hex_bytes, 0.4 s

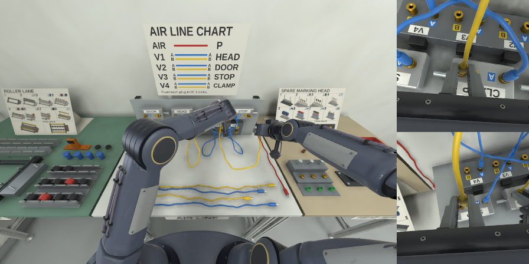R 276 413 458, -10 66 74, -99 -15 -1, 14. L 115 433 588, 7 68 73, -100 9 1, 14. Base. Camera 626, 0 68 74, 100 0 0

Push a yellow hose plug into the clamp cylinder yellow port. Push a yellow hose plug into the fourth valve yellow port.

8058047EE800800800FFF79C80385A800800800FFE7F9802800
